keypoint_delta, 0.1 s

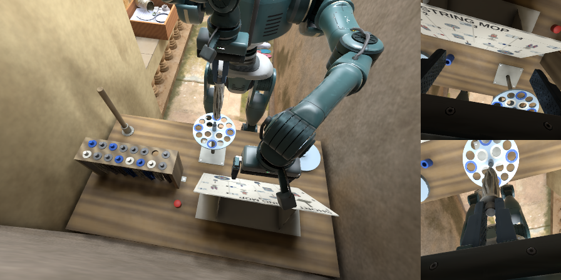R 32 378 406, 0 100 2, -99 0 17, 12. L 128 468 153, 1 100 0, -99 1 14, 110. Base. Camera 841, 1 87 49, 100 -2 0

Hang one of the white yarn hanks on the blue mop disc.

R514528507490500502514500498 L500500500 B500500500
